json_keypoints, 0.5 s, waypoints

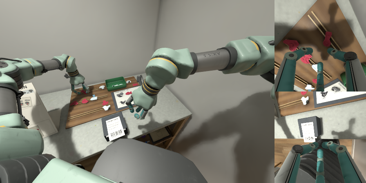R 335 100 201, -1 32 -95, 4 -94 -33, 13, tips 0 -15 147, 12 7 147, -12 7 147. L 496 578 65, 3 2 -100, 88 47 4, 47, tips 0 31 147, 27 -16 146, -28 -16 147. Base. Camera 106 27 540, 71 21 -67, 28 -96 0
{"right": {"points": [336.1, 61.3, 314.2, 334.0, 115.7, 206.0, 335.3, 84.9, 195.4], "thumb": [0.0, -14.5, 146.5], "index": [12.2, 6.9, 146.9], "middle": [-12.3, 7.3, 146.9]}, "left": {"points": [492.6, 575.3, 184.5, 525.6, 593.9, 65.8, 466.9, 562.4, 63.3], "thumb": [0.0, 30.6, 146.8], "index": [27.4, -15.8, 146.5], "middle": [-27.5, -15.9, 146.6]}, "base": [0.0, 0.0, 0.000]}

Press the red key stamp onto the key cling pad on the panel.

{"right": {"points": [336.1, 61.3, 314.3, 334.1, 115.7, 206.1, 335.3, 84.9, 195.5], "thumb": [0.0, -15.1, 146.8], "index": [13.0, 7.5, 147.0], "middle": [-12.2, 7.4, 146.9]}, "left": {"points": [486.8, 572.7, 145.4, 537.9, 608.8, 40.1, 498.0, 585.3, 24.1], "thumb": [0.0, 22.8, 145.5], "index": [19.7, -11.1, 145.2], "middle": [-19.8, -11.2, 145.3]}, "base": [0.1, 0.0, -0.001]}
